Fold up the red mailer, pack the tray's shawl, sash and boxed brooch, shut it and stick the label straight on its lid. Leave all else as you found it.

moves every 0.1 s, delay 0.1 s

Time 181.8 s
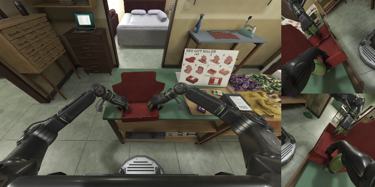C549 R523638333493600500400493498031t515523623i523569625m506570625r490541562l479540556e603590284 L469641332499600501400499493004t515461623i523442624m506442624r490457556l478458551e397601277 E500549

Rt500502500m500494499
hold
hold
hold
hold
R501499500500500499500
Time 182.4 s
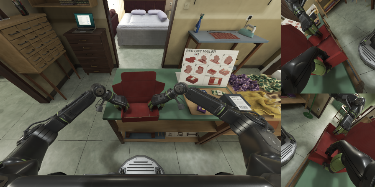C549 R523638333493600500400493498028t515524624i523567625m506568625r490541562l479540556e603590284 L469641332499600501400499493004t515461623i523442624m506442624r490457556l478458551e397601277 E500549

R501500500500500498500
R501500499500500497500t500503500i500495500m500494499
hold
R501499500500500499500
hold
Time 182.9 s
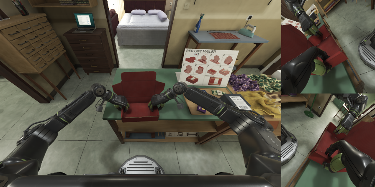C549 R523638333496600500400496498025t515525624i523565626m506566625r490541562l479540556e603589284 L469641332499600501400499493004t515461623i523442624m506442624r490457556l478458551e397601277 E500549

Ri500497499
R501499499
hold
R501500500500500498500l500500501
R502500500500500497500 Lt503477489i499509497m500507498
R502500500500500496500r500500501
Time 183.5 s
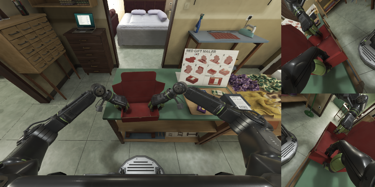C549 R523638333498600500400498498024t515526624i524565625m506566625r490541562l479540556e602589285 L468641332499600501400499493004t515461623i523442624m506442624r490457556l478458551e397601277 E500549

R502501500500500496500
R501501501500500496500
R502500501500500497500
R504499501501500503500
R505499500500500509500t500503499i500495499m500495499
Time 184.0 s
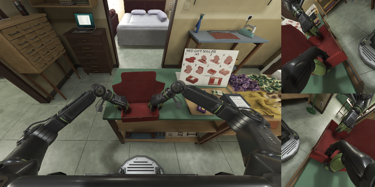C549 R524638334503600500400503498023t516527624i524564625m506565625r490541562l479540556e602588286 L469641332499600501400499493004t515460623i523441625m507441625r490457556l478458551e397601277 E500549

R506498500500500512500
R505498500500500513500 L500503498499500501500
R505498500500500514500t500502500i499495499m500495498
R505498500500500514500t500504500i499494499m500494498
R504498500500501514500t500505500m499493498r500500499
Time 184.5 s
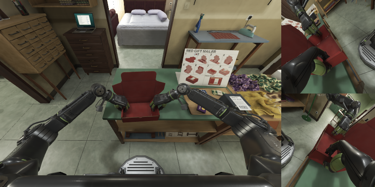C549 R525638333480598499402480497019t516529623i524563625m507563625r490541563l479540556e605593279 L469641332499600501400499493004t515460623i523441625m507441625r490457556l478458551e397601277 E500549

R504498501500501513500t500506499i499493498m499493498l500500499
R503498501500500509500t501508498i499492498m499492498
Rt501510498i499491498m500491497r500500499
Rt501510498i499491498m500491497
Rt501512496i498491497m500490496r500501499l500500499
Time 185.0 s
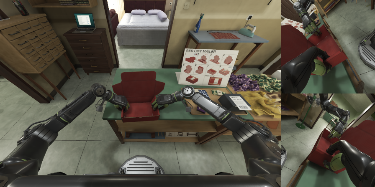C549 R525638334466594499406466498014t515531623i524559626m507560626r490541561l478540556e605595276 L469641332499600501400499493004t515460623i523441625m507441625r490457556l478458551e397601277 E500549

Rt501514496i498490497m499489496
Rt502516495i498489496r500501499
R501498499t501512497i499492498m499492497
R500496499t500504499i499498499m500497499 Lt503478490m499509497
R500494499500500499500t500499500i500501500m501501500r500499501
R498496499500500493500
R496500498500500486500
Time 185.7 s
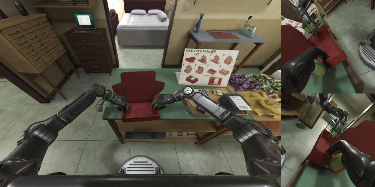C549 R525637334467595499405467498017t515530624i524561626m507562627r490541561l478540555e606594277 L469641332499600501400499493004t515460623i523441625m506441625r490457556l478458551e397601277 E500549

R495501499501500483500e496485517
R495502498501500482500t500503499i499498499
R495504498500500482500i499498499m499498499
R495504499500500483500t501504499m499497499
R497503499500500489500i500498500
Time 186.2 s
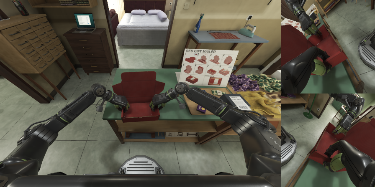C549 R524638334499600500400499498018t515528624i524560625m507561626r490541561l478540555e602588286 L469641332499600501400499493004t515460623i523441625m506441625r490457556l478458551e397601277 E500549

Rt501503500m500497499r500499505l501499505
R499501499t500507499i499497499m500496498r500500503l501499503
Rt501510498i499496498m500495498r499501498l500500499
Rt501512497r500500497l501500497
Rt502522493i499492497m499491496r500500497
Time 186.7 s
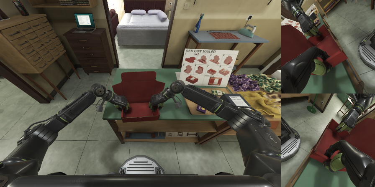C549 R524639334506600500400506498016t515528624i523558625m507559625r490541562l479539556e601587287 L469641332499600501400499493004t515460623i523441625m506441625r490457556l478458551e397601277 E500549

Rt503532487i498487495m499486493r500500497l500501498
Ri498486495l500500498
R499500499t504532487m499484493r500501497l500501498
Rl500501498
Rr500501498
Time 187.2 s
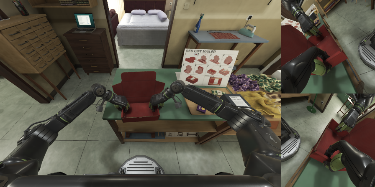C549 R524639334505600500400505498013t515529624i524557625m508559625r490541558l479540553e601587287 L469641332499600501400499493004t515460623i523441625m506441625r490457556l478458551e397601277 E500549

Rl500501499
R500501498500499501500
R502500498500499506500t503533486r499501499l500501499
R503499499500500510500
R503499499500500512500
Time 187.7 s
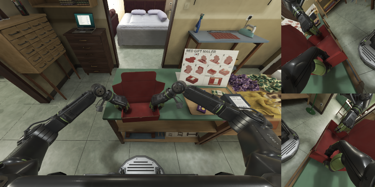C549 R524638334498600500400498498013t516531624i524558625m509559626r490542556l478542551e603588284 L469641332499600501400499493004t515460623i523441625m506441625r490457556l478458551e397601277 E500549

R503499499500500513500
R503498499499500514500t503530487i496485493
R503498499499500514500
R503498499500500514500t503528488i497484493m496483490
R502499500500500514500
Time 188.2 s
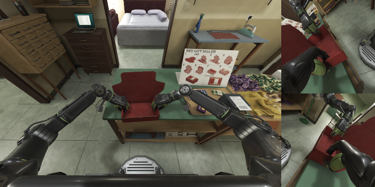C549 R525638333473596500404473498010t515534622i523559625m508559626r490542556l478542551e606593277 L469641332499600501400499493004t515460623i523441625m506441625r490457556l478458551e397601277 E500549

R501499500500500509500
Rt503525490i497484493m498483491
hold
hold
R498498499500500504500
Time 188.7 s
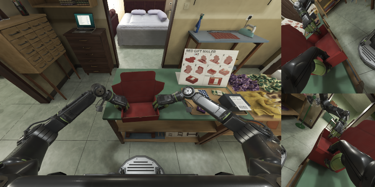C549 R526638334466594499406466498004t515537622i524555624m505556625r490542556l478542551e606595276 L468641332499600501400499493004t515460623i523441625m506441625r490457556l478458551e397601277 E500549

R499498499500500508500
R500499499500499510500
R500499499500499509500
R499499499500500506500
hold
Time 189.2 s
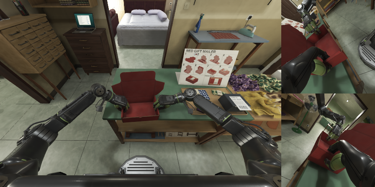C549 R526638334454589499411454498004t514537622i524556624m505557625r490542556l478542551e605598273 L468641332499600501400499493004t515460623i523441625m506441625r490457556l478458551e397601277 E500549

hold
R497498499500500494500t503519492i497489495m500488493
R496498499500500488500t502514495i498492496m500491494e503487511
R495499499500500485500t502510497i499493498m500492496
R494500499500500485500t501508498m500493496
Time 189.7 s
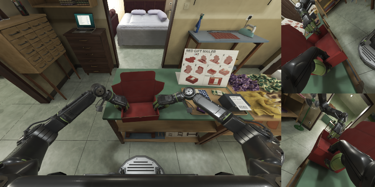C549 R526638334467594499406467498005t514537622i523556624m506557625r490542556l478542551e606594276 L468641332499600501400499493004t515460623i523441625m506441625r490457556l478458551e397601277 E500549

R494500499501500485500t501506499i499494498m500494497
R494500499501500485500i499496498m500495497
R495502499500500486500t501507498i499498499m500497498
R496503499500500488500t501507498i500499499m500498499
R497505499501500489500m500499500
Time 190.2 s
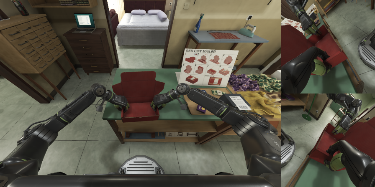C549 R525639334492600500400492498006t514534623i523554624m506555624r490542556l478542551e604589283 L468641332499600501400499493004t515460623i523441625m506441625r490457556l478458551e397601277 E500549

R497506498500500490500t500506499
R497508498500500493500t500506498i499499500
R498508499t500508498i499498500m500497499
hold
R499504499t501509498m500498500 Lt502479490m499509496
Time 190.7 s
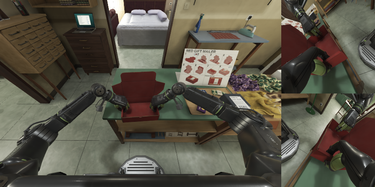C549 R525641334501600501400501498006t514533623i523554624m506554624r490543556l478542551e602588286 L468641332499600501400499493004t515460623i523441625m506441625r490457556l478458551e397601278 E500549

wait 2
R499502499t501514496i500496499m500496499 L499502499t502480491i499509497m499508497
R499500500t502517494i499495498m500495497 L499501500t502481492i499508497m500507497
R499500508499501500500t502518494i499494498m500494497 L499500510499501500500
R499500517499502500500 L499500521500502500500t502482493i499507498m500506498
R499500522500503500500 L499500527500503500500
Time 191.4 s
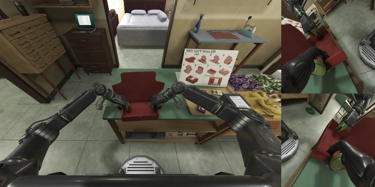C549 R525641338501600500400501499005t514534623i523554624m507554625r490543556l478542551e600588288 L468641337499600500400499495004t515461623i524442625m506442624r490457556l478458551e400600281 E500549

R499500523 L500500527500503500500t501482493
R500500523500503500500i499493498 L501500527500502500500t501483493
R500500523500503500500 L501500528500503500500
R500500522501503499500e488495512 L500500528
R500500520501503499500 L500500526501502500500
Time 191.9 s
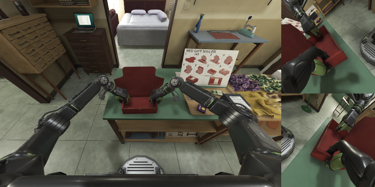C549 R524641349501600500400501504005t514534623i523553625m507554625r490543556l478542551e594587293 L468641351499600499400499499004t515461623i524441625m506441625r490457556l478458551e409597290 E500549

R500500513 L500500516501502501500
hold
hold
hold
B500496500
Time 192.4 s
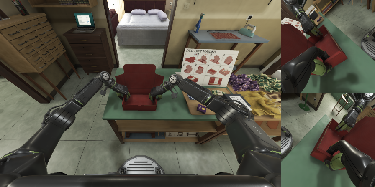C549 R524641353502600500400502506005t514534623i523553625m507555625r490543556l478542551e592587294 L468641356498600500400498501004t515461623i524441625m506441625r490457556l478458551e412595293 E500549

B501486500
B502472499
B502459499
B502450499
B503447499
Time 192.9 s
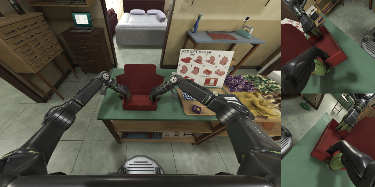C549 R525641352502600500400502506004t514535623i524554625m507555625r490543556l478542551e594587294 L469641356498600500400498501004t515461623i524442625m506441625r490457556l478458551e413595293 E500549

B503448499
B502455499
B502467499
B501480499
hold
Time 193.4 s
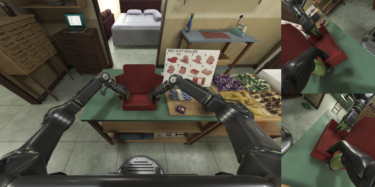C549 R523641352501600500400501506004t514535623i524554625m507555625r490543556l478542551e590587294 L467641355498600500400498501004t515461623i524441625m506441625r490457556l478458551e409595293 E500549

hold
hold
hold
hold
hold
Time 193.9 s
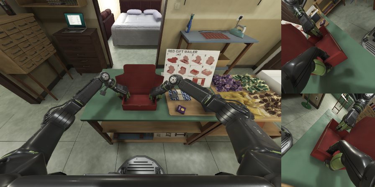C549 R524641352502600500400502506004t514535623i524554625m507555625r490543556l478542551e592587294 L468641355498600500400498501004t515461623i524441625m506441625r490457556l478458551e412595293 E500549

L502500499500500500500
Rt501517494i498492497m499494498 L501500499
hold
hold
R501498499t501511497i499495498m500496499 L500498499t501490497i499504499m500504499
R501497499t500502500i500499500m500499500 L499497499t500498500i500501500m500501500
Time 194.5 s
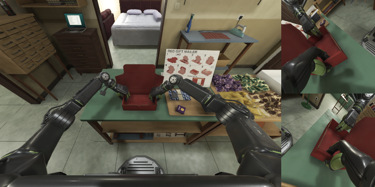C549 R524640352502600500400502506005t514535623i523554625m507555626r490543556l478542551e592587294 L468641355499600500400499501005t515461623i524441625m506441625r490457556l478458551e412595293 E500549

R501497499t500498500i500502500m500502500 L499496499t500502500i500498500m500498500
R502494499t500496500i500503500m500504499 L498494499t500504500i500497500m500496500
R503482499t500492500i501512500m500510499r500499501l500499501 L497482499t500509500i500493500m500493500r500501501l500501501
R504468499t501480501i500522500m500518499r500499504l500500503 L496468499t500512500i500490499m500490499r500501502
R507458499t501484500i500524498m499522499l500499504 L493458499i499491499r500502506l501502505
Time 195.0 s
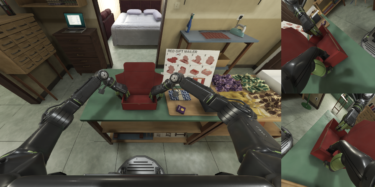C549 R526633352502600500400502506027t514525624i524567626m507567625r490542558l478542552e594584294 L467634355498600500400498501022t515470624i524433625m506433625r490458557l478459552e410593293 E500549

R510457499500501500500t501490500i499513499m500514500r500499507l501498506 L490458498500500499500t500506501i499497500m500498500r500501504l501501504
R513471498500507501500t500497500i500503500m500505500 L485470497501497496500r500501503l501502504
R514486497500514502500r500499505l500500502 L481485496502494492500r500502503l501501503
R514495497501518502500r500500502l500500502 L480494496502493490500i500501500r500502503
R514496497501518502500 L480495496502493489500r500500502
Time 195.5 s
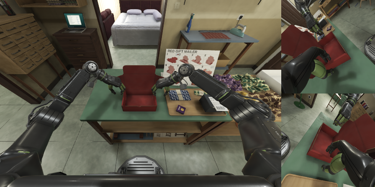C549 R532620352500600501403500523050t515514624i524579625m507580625r490540565l478540558e603579290 L459621355508600503401508494030t515476625i523430625m506431625r490461563l479462557e401591289 E500549

R515496498501518501500r500500501e518495485 L479495496502493489500r500500502l500500502
R515496498501518501500 L479495496502493490500
R514495498501518502500 L480495496502493490500r500500502
R514496497501518502500l501499500 L481495496502493490500r500499501
R514495497501518502500 L480495496502493490500
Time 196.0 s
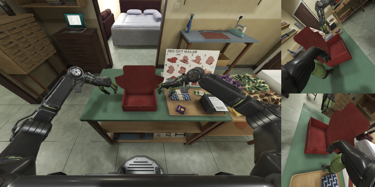C549 R540619351498600503416496554050t515514624i524579625m507580625r490540566l478539559e612577281 L448618353526596509406528482030t515476625i523430625m506431625r490460566l479462559e393594278 E500549

R515495497501517501500 L480494496502493490500
R515496498501517501500 L480494496503493490500
R514496498501518502500 L481495495503493489500
R514495497501518502500 L480495495502493489500
R514495497500518501500 L481495496502493490500e492503483
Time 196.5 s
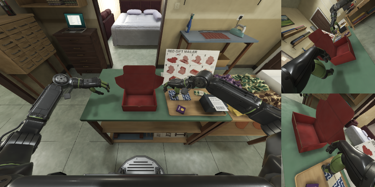C549 R548617351496600506439493579050t515514624i524579625m507580625r490540566l479539559e618576274 L438615352543588518416547471030t515476625i523430625m506431625r490460566l479461559e387598267 E500549

R515496498500518501500 L480495496502493490500
R514496498501516501500 L482496496502494491500
R509497498501510501500 L489497497501496494500
L497498499
R501499499500501500500
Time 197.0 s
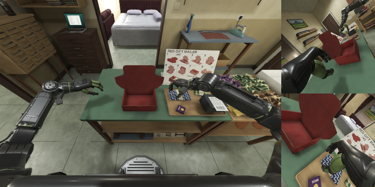C549 R553615350496600508458491590050t515514624i524579625m507580625r490540566l479539559e620575271 L431614351552582524426557465030t515476625i523430625m506431625r490460566l479461559e385599261 E500549

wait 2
R500499499
hold
L500499498
R500500498 L499499498
hold
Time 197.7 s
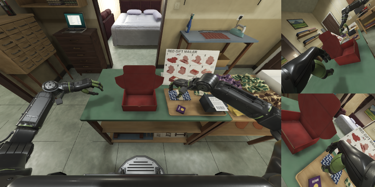C549 R553615350496600508459491591050t515514624i524579625m507580625r490540566l479539559e620575270 L431614351552582524426557465030t515476625i523430625m506431625r490460566l479461559e385599261 E500549

R501499499
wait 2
R500499499t500498500i500503500
Rt500487501i500516498m500509500r500499505l500500502
Rt500468496i499532493m499524497r499509529l501500515
Rt500458486i498540486m498541489r496545547l496520540
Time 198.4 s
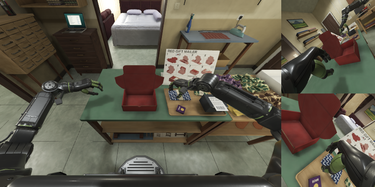C549 R553615350496600508459491591066t515506625i524589624m507585625r490539570l479538561e620575270 L431614351552582524426557465030t515476625i523430625m506431625r490460566l479461559e385599261 E500549

Rt500466483i497533484m498538485r496579535l492562538
Rt499480486i498519488m498523488r499579507l490581510
Rt500492493i499508494m499512492l494561487
Rt501496496l499528481
Rr500506496l500509490
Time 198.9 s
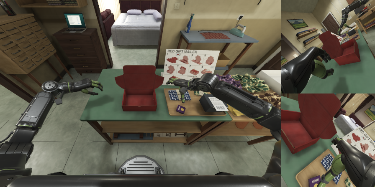C549 R553615350496600508458491591096t514465608i521629607m504629609r487627607l469619591e620575270 L431614351552582524426557465030t515476625i523430625m506431625r490460566l479461559e385599261 E500549

R507501504499504500500t500507506i500489510m500488510r500489509l503494506
R520505515498510499500t500512510i500488510m500488510r500489509l502489511
R529507523498515499500i500487510m500487510r500488509l502489510
R531507524498516500500t500509506m500494504r500495503l500495504
R531507524497516500500i500494503m500495503r500496503e495499509
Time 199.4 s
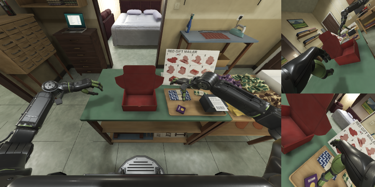C549 R562618357498600506474494596096t515475616i521617618m504617619r488618615l472611597e619576272 L431614351552582524426557465030t515476625i523430625m506431625r490460566l479461559e385599261 E500549

R531507524497517499500t500504502m500497502r500497503
R530507524498517499500t500502501i500499500m500499500r500497502
R531508524498517499500t500501500i500495503m500496502
R524506518498513499500t500495497i500500501m500499501
R512502508t500500499i500501499m499500500
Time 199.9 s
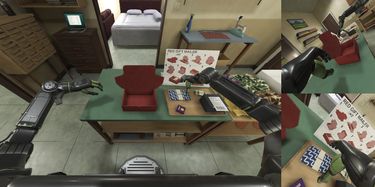C549 R579623370500600500504500600096t515480619i521611621m504612622r488613618l471610598e615577278 L431614351552582524426557465030t515476625i523430625m506431625r490460566l479461559e385599261 E500549

Rt500512504i500497501m500497501
Rt500504502i500501500m500501500
Rt500502501i500498501m500499500
R497508498t499497499r500501500
R494523496500498500500t499496498i500502498m500502498r500503499l500502498
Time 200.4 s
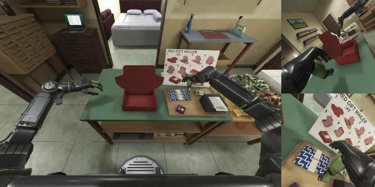C549 R580623372500600500507500600096t515484620i521610621m504612622r488613618l471610598e614577278 L431614351552582524426557465030t515476625i523430625m506431625r490460566l479461559e385599261 E500549

R492534494500496500500t499494497i500507496m500506497r500504497l500504497
R491537494500496500500t499494497i500507496m500506497r500504497l500504497
R492532495501497500500t499496498
R496523497t501498499
R500517499
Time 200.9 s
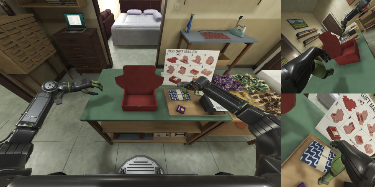C549 R576640369500600500501500600096t513477617i521617617m504617619r488618615l471615595e612584277 L431614351552582524426557465030t515476625i523430625m506431625r490460566l479461559e385599261 E500549

R500516499500500500500
R500513499
hold
hold
hold
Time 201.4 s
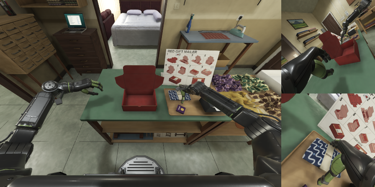C549 R576645370500600502501498600096t515476617i521617617m503618618r488618615l471615595e611586277 L431614351552582524426557465030t515476625i523430625m506431625r490460566l479461559e385599262 E500549

Rt500502502i501496503m501498502r500495503l501495504 L501499500
Rt500505503m501500500
Ri500496503r500495503l500495504
Ri500494504r500495503l500493505
Ri500493504r500495503l500492505
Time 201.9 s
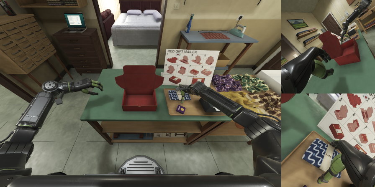C549 R576645370500600503501497600096t515481619i521616618m504618618r488615617l472609599e611586277 L431614351552582524426557465030t515476625i523430625m506431625r490460566l479461559e385599262 E500549

Rt501501500i500497501r500495503
Rt500498499i501494503l500501500
Rt500503500i501490504m500498501r500494503
Rt500508502i500488505m500496502l500502499
Rt500513504i500486506m500495502
Ri500487505
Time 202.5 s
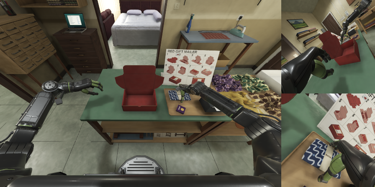C549 R576645371500600503501497600096t515487620i521613621m504616619r487612620l472604602e611586277 L431614351552582524426557465030t515476625i523430625m506431625r490460566l479461559e385599261 E500549

Rt500506502i500487505
Rt500504501i501487504m500498501r500495501l500499501
Rt500503501m500498501
R501508494t500504501m500498501r500496501
Ri500488504m500498501r500497501l500499501
Rt500505501r500497501
Rm500498501
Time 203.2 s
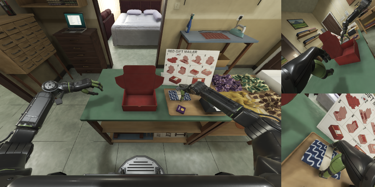C549 R576644371500600504501496600096t515494623i520609623m504612621r487607621l472603603e611586277 L431614351552582524426557465030t515476625i523430625m506431625r490460566l479461559e385599261 E500549

Rr500497500
R501507494
R501499494
R501488494r500496501
R501471496r500496501e505485504
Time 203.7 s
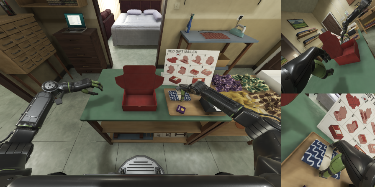C549 R576642370500600502501498600094t515496624i520600626m504610622r487604621l472602604e612585276 L431614351552582524426557465030t515476625i523430625m506431625r490460566l479461559e385599261 E500549

R500457499t500508503i500490501m500491504l500497502e506480505
R500452499t500509503i501492499l500495503
R500455496t500498500i501506498m500500502r500496500l500496502
R501473495500500500500t500496498i501508497m500495500l500496502
R500491497i500504498r500496500l500495502
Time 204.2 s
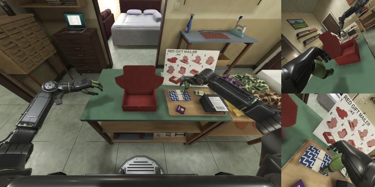C549 R577622369500600501501499600085t515500626i521596626m504604625r487599622l472596607e615577277 L431614351552582524426557465030t515476625i523430625m506431625r490460566l479461559e385599261 E500549

Rt500499499r500496500
R500499499t500503500i500496500m500494501r500496500l500496501
Rt500504500i500495500m500494501r500496500l500492501
Rt500504500i500495500r500496500l500493501
Rt500503500i500495500m499496500r500496500l500493500
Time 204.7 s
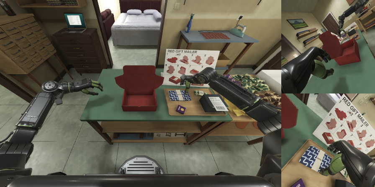C549 R576622368500600501501499600074t515503625i521590625m505594626r487593622l472585609e615577277 L431614351552582524426557465030t515476625i523430625m506431625r490460566l479461559e385599261 E500549

Rt500503500i500495500m499496500r500496500l500495500
Rt500504500i500495500m500496500r500496500l500495500
Ri500495500m500495500r500495500l500494500
Rt500504500i500495500m500495500r500495500l500494500
Rt500504500i500495500m500495500r500495500l500495500
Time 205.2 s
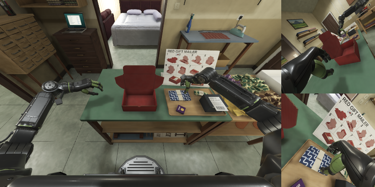C549 R576622368500600501501499600062t515507625i521582625m504587626r487586622l472576609e615577277 L431614351552582524426557465030t515476625i523430625m506431625r490460566l479461559e385599261 E500549

Rt500504500i500495500m500495500r500495500l500495500
Rt500504500i500495500m500495500r500495500l500495500
Rt500504500i500495500m500494500r500495500l500495500
Rt500504500i500495500m500494500r500495500l500495500
Rt500505500i500495500m500494500r500495500l500495500
